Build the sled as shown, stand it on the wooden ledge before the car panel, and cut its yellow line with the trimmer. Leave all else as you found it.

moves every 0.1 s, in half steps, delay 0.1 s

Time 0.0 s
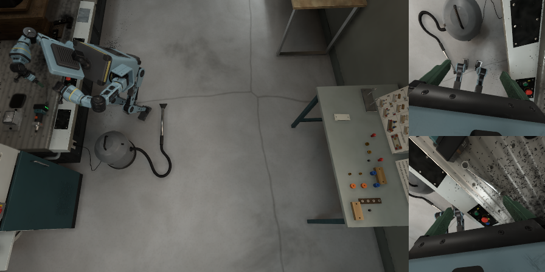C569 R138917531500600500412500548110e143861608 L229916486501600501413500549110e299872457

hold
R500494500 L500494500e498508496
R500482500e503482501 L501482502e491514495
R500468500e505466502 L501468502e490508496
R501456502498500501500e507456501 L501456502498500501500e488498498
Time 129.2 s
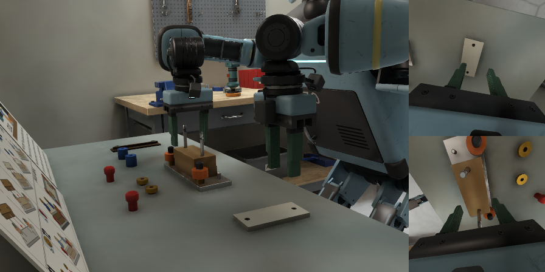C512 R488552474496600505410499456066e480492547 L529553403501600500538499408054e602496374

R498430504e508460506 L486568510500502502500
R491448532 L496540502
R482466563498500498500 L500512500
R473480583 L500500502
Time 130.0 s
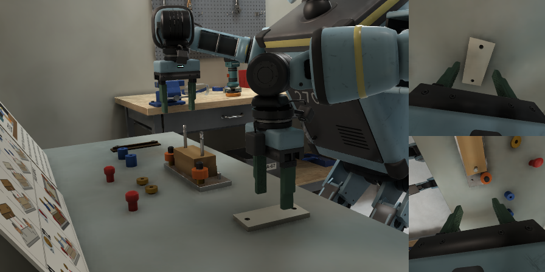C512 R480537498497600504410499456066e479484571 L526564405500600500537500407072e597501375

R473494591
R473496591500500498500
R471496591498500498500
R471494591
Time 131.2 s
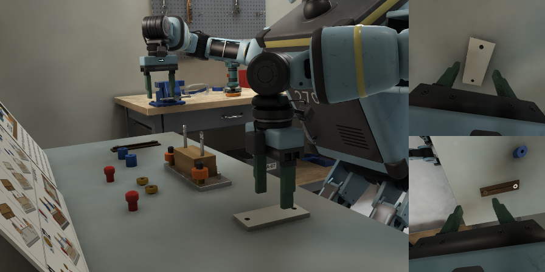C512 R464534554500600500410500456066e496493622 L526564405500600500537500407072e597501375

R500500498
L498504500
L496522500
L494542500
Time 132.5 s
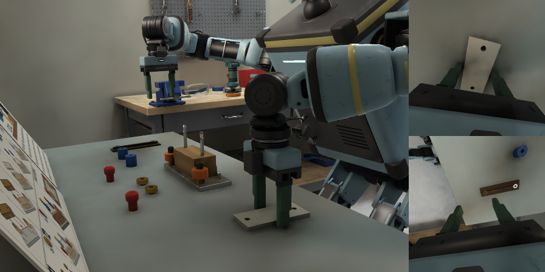C512 R464534553500600501410500456066e496493622 L525572405500600500537500407057e595505375

L500496500500500500490
L500476500500500500490
L500450500500500500490
L500422502e504466500
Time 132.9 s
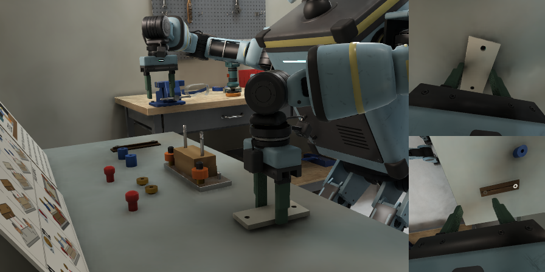C512 R464534553500600501410500456066e496493622 L525570405500600501537501407055e596504375

L496404504e496456504
L488400514e484458507
L479406525500502498500e470460513
L475432531500514498500e463468515
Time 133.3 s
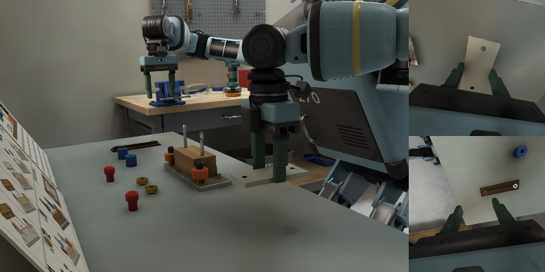C512 R464533553500600501410500456066e496493622 L524551406500600500537501407055e595496375

L473456533500526500500
L473470533500532500500
L471478535500536500500
L469486539500536500500
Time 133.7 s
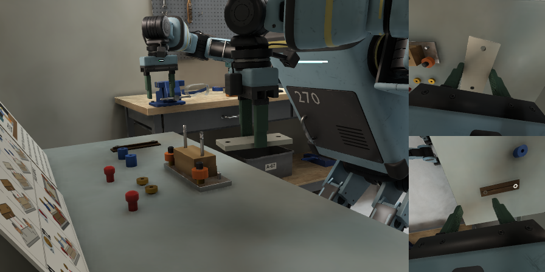C512 R464534553500600501410500456066e496493622 L518539413501600500521500402055e587491379

L466490545500536502500
L464494547500536502500
L460496549500538500500
L460498549500536500500
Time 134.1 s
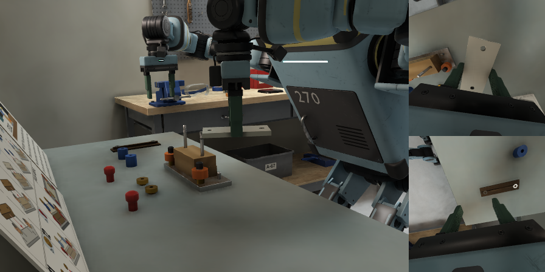C512 R464534553500600501410500456066e496493622 L511537423500600500493500400055e577489383

L460498551500536500500e451494532
L460498551500536502500e453492534
L460498551500536502500
L462498549500536500500
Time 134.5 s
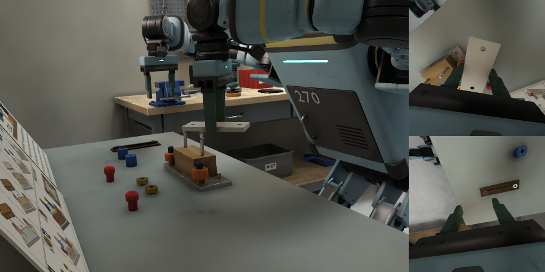C512 R464534553500600501410500456066e496494622 L501536435500600500462500408055e564488393

L460496551500536500500
L460498551500536500500
L460498551500536502500
L460498549500536502500
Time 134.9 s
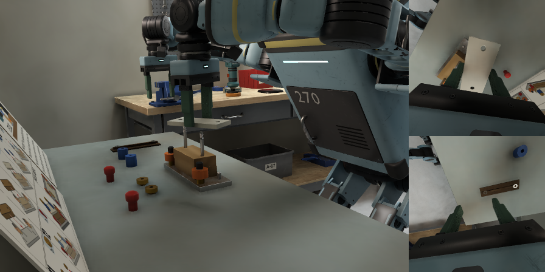C512 R464534553500600501410500456066e496493622 L494536445501600500440501420055e556489400

L460498549500536500500
L460498551500536500500
L462500549500536502500
L466510545500532502500
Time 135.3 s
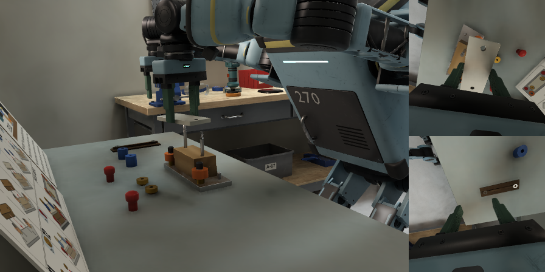C512 R464534553500600501410500456066e496493622 L485536457501600501420501439055e547489411

L473518535500526500500
L483514519498514500500
hold
hold
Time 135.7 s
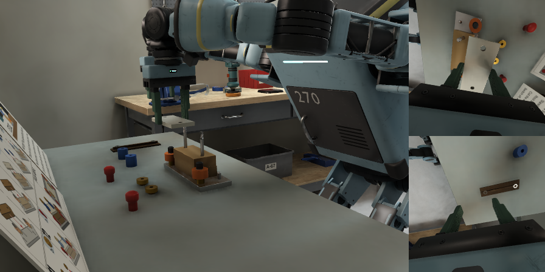C512 R464534553500600501410500456066e496493622 L479538464501600500410501456055e542491420

hold
L530502515502500500500
L557504528504502498500
L555510526504502496500e515500474
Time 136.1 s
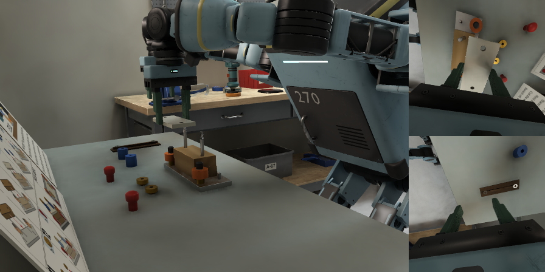C512 R464534553500600501410500456066e496493622 L482539466500600500410500456055e543491418

L539516519e508500486
L520516511502500498500
L506514504
L500512500
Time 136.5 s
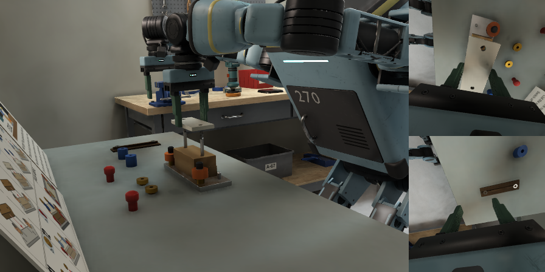C512 R464534553500600501410500456066e496493622 L491541470502600502410502456055e545491414

L500518498
L500530500
L500542500
L500546500
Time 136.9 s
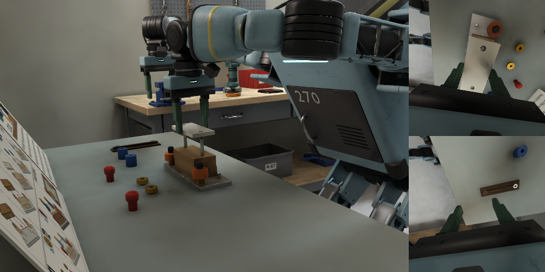C512 R464534553500600501410500456066e496493622 L491546470502600503410503456055e545494414

L500544500
L500536500
L502524500
hold
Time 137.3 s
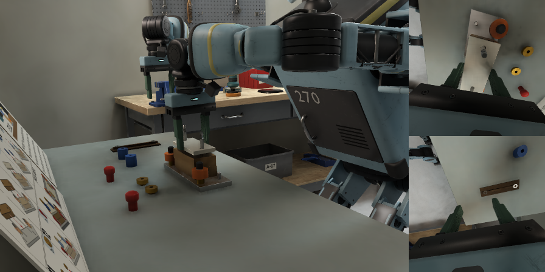C512 R464534553500600501410500456066e496493622 L491555470502600503410503456055e544499413

L500502500
hold
hold
R500482500 L500500500500500500510
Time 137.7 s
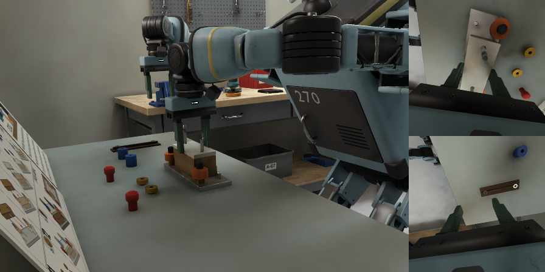C512 R464534553500600501410500456066e496493622 L491557470502600503410503456055e544500413

R498468494 L500494500
R489480466 L500468500
R480502435500500498478 L500438500
R475520417e460486435 L500426500
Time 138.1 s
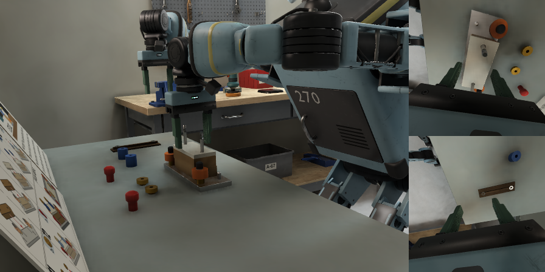C512 R462530548500600501410500456064e494491618 L491552470502600503410503456065e544498413

R475530411e462488431 L502428496
R475534411e464492425 L521446471
R475536411 L540466441
R475536409 L553484424
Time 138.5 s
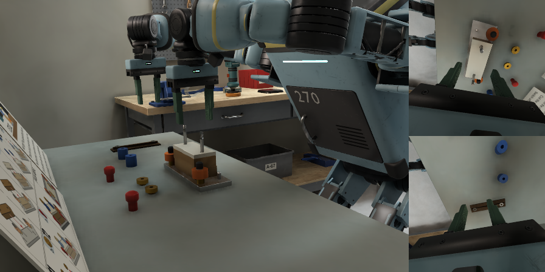C512 R456536529501600501410501456044e485489602 L494538465501600502410502456065e547491411

R475534409 L557492418
R473536413 L557498418e568494432
R475538415 L557496418e572496436
R479546423 L557496418498500500500
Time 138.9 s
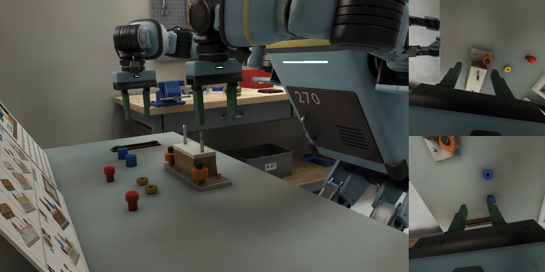C512 R450544509501600501410501456044e479491583 L506536447501600502410502456065e560490396

R480556435 L557498418
R485566457 L557498418
R493564480 L557496420
R498540494 L557496420
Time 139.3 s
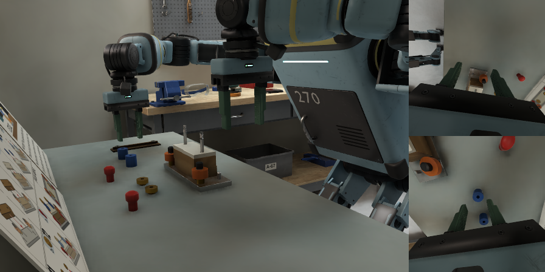C512 R447557497501600501410501456044e477497568 L518536428501600502410501456065e577492383

L559496418e585504469
L559496418
L557496418498500500500
L555498418
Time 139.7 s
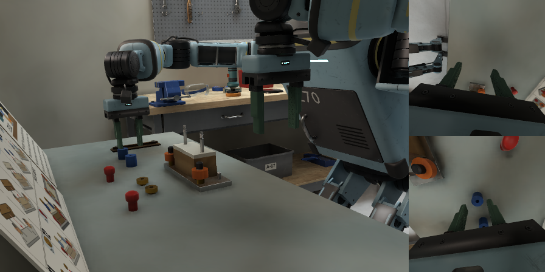C512 R447560497500600501410500456044e477499568 L531535410500600501410501457065e596493376

L557496418
L557496418
R500500500 L553496424
L534498453
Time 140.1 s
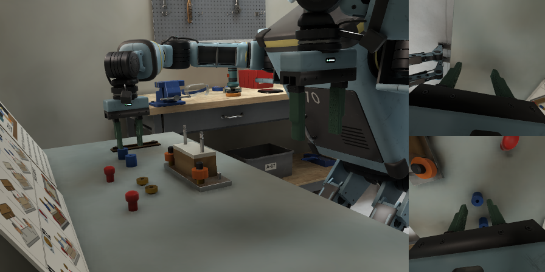C512 R447560497500600501410500456044e477499568 L543534392500600501410501457065e614497373

L511500484
hold
hold
L500500500
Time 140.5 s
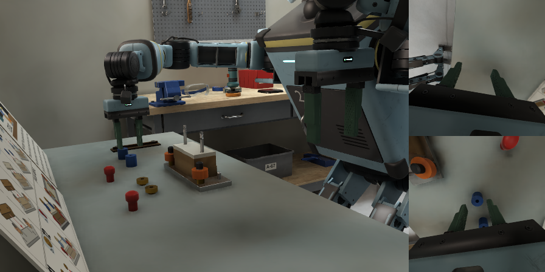C512 R447560497500600501410500456044e477499568 L546534388501600501410501457065e619498373

hold
R500510500
R498530500500498500500e500510500
R498542500e500516500
R500540500e500516500
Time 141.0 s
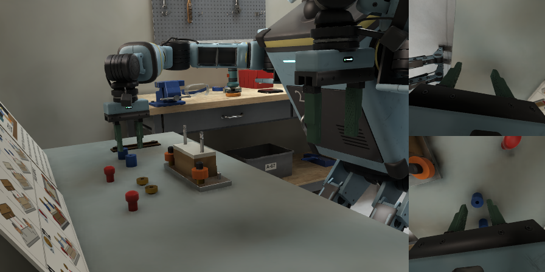C512 R447563497500600501411500455044e477500567 L546534388501600501410501456065e619498373

R500532500e500510498
R500522500e500508498
R500512500
R500506500
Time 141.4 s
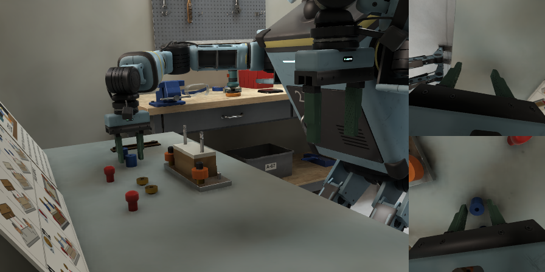C512 R447570497500600501411501455044e477503567 L546534388501600501410501456065e619498373

hold
R500500500500500500460
R500500500500500500460
R500500500500500500460
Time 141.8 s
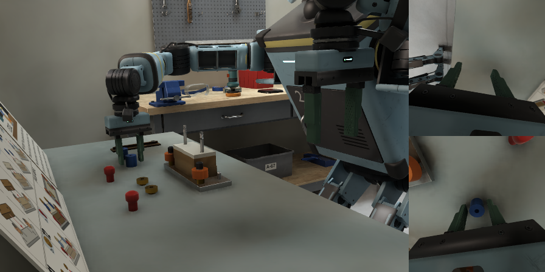C512 R447571497500600501411500455041e476504567 L546534388501600501410501456065e619498373

hold
R500496500
R500476500
R500450500
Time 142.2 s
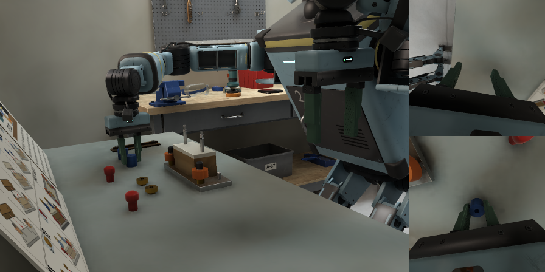C512 R447571497500600501411501455029e477504567 L546534388501600501410501456065e619498373

R500424500
R504408498
R512402494e504450500
R526408489e508450498
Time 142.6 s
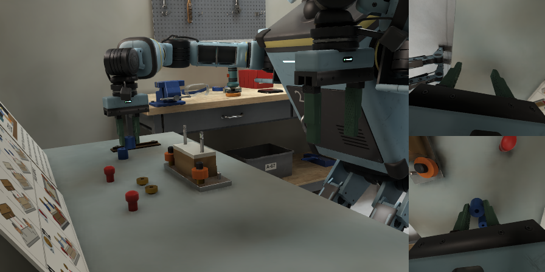C512 R447556497500600500411500455029e477497568 L546534388501600501410501456065e619498373

R547422480500500500500e508458494 Le504492500
R565438472e506468490
R579458465e507474484
R587480461500500500500e507478480
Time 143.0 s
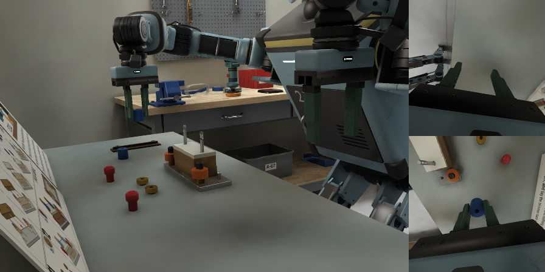C512 R456538493500600500411500455029e478487567 L546534388500600501410501456065e619497373

R589490461
R589494461
R581508465
R567518470
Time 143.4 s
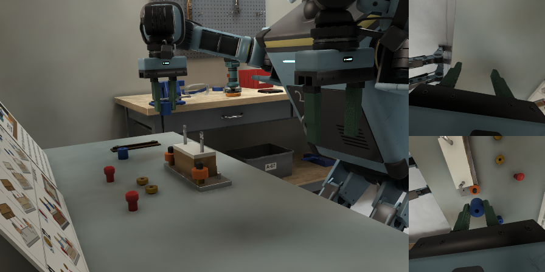C512 R476535484499600500411499455029e480484561 L546534388501600501410501456065e619497373

R539514483500500500500
R512504494
hold
hold
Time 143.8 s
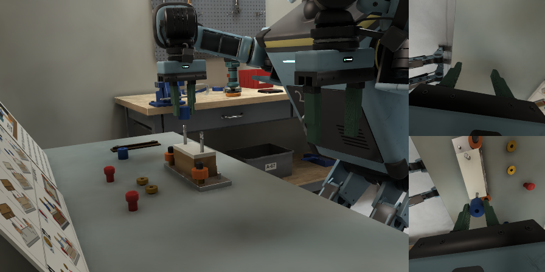C512 R485537480499600500411499455029e480484557 L546534388501600501410501456065e619497373

R500500500
R500502500
R500510500500500498500
R500516498
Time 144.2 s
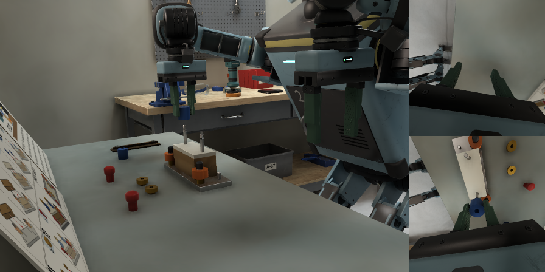C512 R485538480499600500411499455029e480484557 L546534388501600501410501456065e619497373

R500516498
R500514500
R500510500
R500512500
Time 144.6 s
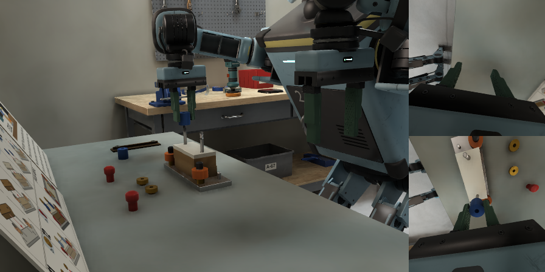C512 R485541479500600500411500455029e480486557 L546534388501600501410501456065e619497373

R500524500e498508498
R500538500e498510498
R498544500
R500542500
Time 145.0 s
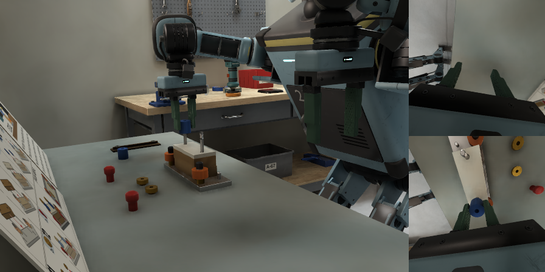C512 R485548479500600500411500455029e479488556 L546534388501600501410501457065e619497373

R500528500
R500520500
hold
R500502500
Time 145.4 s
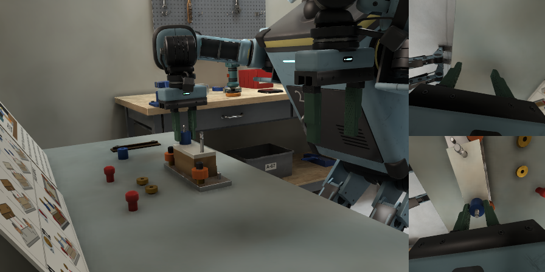C512 R485553479500600500411500455029e479492556 L546534388501600501410501456065e619497373

hold
hold
R500500500500500498510
hold
hold
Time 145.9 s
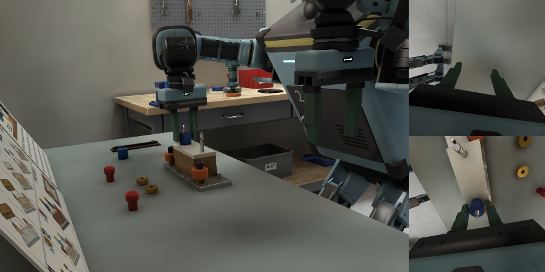C512 R485553479501600500411501455039e478492556 L546534388501600501410501456065e619497373

hold
R500486500
R500464500
R500448500
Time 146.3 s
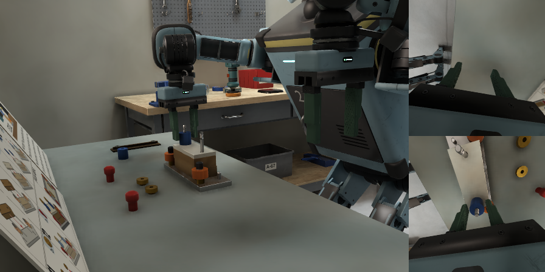C512 R485551479501600500411501455039e479492556 L546534388501600501410501456065e619497373

R500442500
R484456513502500500505e504476510
R455482535e499486536
R432506552500500500500
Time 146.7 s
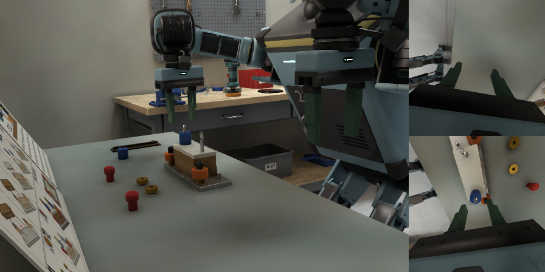C512 R483541481501600501411501455044e479487557 L546534388501600501410501456065e619497373

R422522559
R420530561
R422530561500500502500
R422530559e498516546
